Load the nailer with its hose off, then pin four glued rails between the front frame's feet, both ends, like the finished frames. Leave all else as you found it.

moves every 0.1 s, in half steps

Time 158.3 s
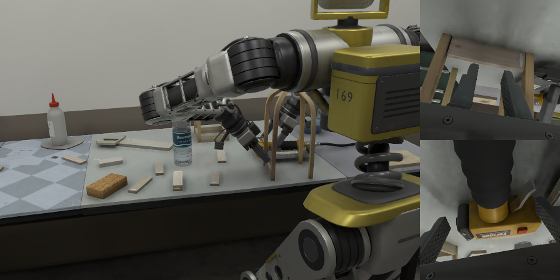C519 R550627604444583495515504401110e635552571 L541623558564577504495500600033e467564499

R508436502505486494500 L409472491499500511540
R509434500511470487500 L387482485499500524540e454450466
R507434499514454480500 L382496478499500544540
R510436498519444476460e470448512 L385508471497500561500
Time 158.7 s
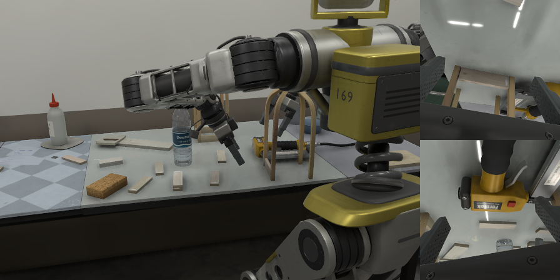C519 R552613603456589489540509409110e635543573 L518621553544590503495499600110e458555493

R512436499520440472500 L389512468496500567500
R513436500520438472500 L387508467495500569500
R511436501520438472500 L387508467495500569500
R511436501522438473500 L388506470497500570500
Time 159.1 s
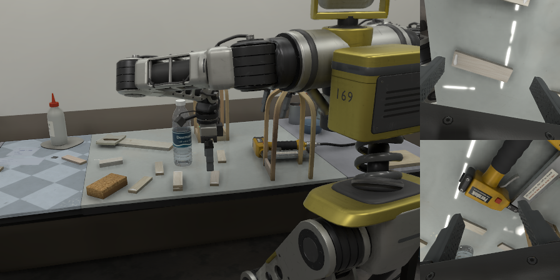C519 R554599604480598490578509439070e627532574 L494623546495600500495500600110e455545492

R512436499521438475500 L392504470498500568500
R512436495519436478500e479452497 L400500471498500564500
R510436485515434483500e487448494 L420498477497500552500
R508436475511432487500 L446498483498500537500
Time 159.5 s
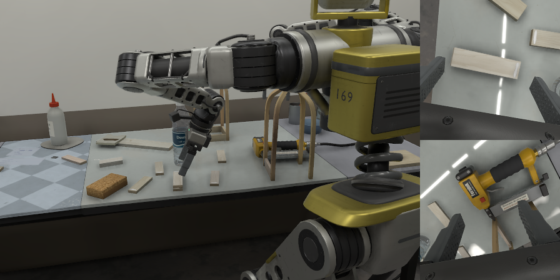C519 R557585601498600499599502484070e623522573 L475623540455589498495500600110e455542493

R507436463505432494500 L473500491499500520500
R507438454504430497500 L490500497
R504440451500430500500
R504440451498430499500
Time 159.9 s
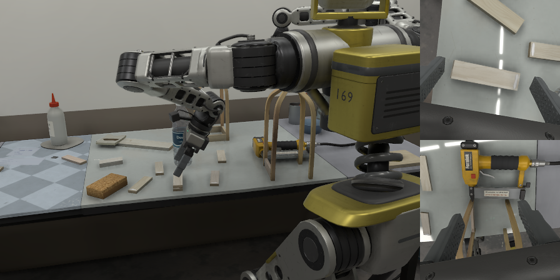C519 R558572592500600500594500535070e627515572 L472622540450587498495499600110e456542494

R505442449498430499500e513472491
R504446446500430500500
R504460442500430500500
R502474436498428499500
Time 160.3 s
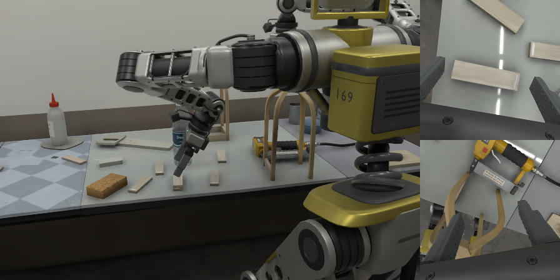C519 R559562580500600501563500578070e630511570 L472622540450587498495499600110e456542494

R501490429498428499500
R501500425500430500500e505496498
R503506426500434500500e503498499
R500506431500438500500e497500501
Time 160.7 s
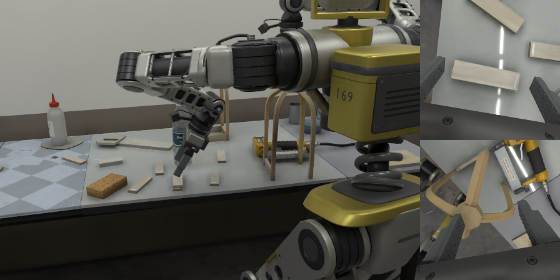C519 R559561564500600501517499599070e631510570 L472622540450587498495499600110e456542494

R500506445498452499500e495502502
R501504462498466499500e493502501
R501502480498482499500
hold
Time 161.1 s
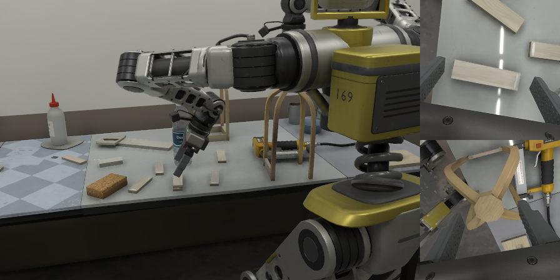C519 R560562557500600500495500600070e630510570 L472622540450587498495500600110e456542494

R500500500500500500500 L500500500
hold
R500504500 L500504500
R500522500 L500522500
R500540500 L500540500
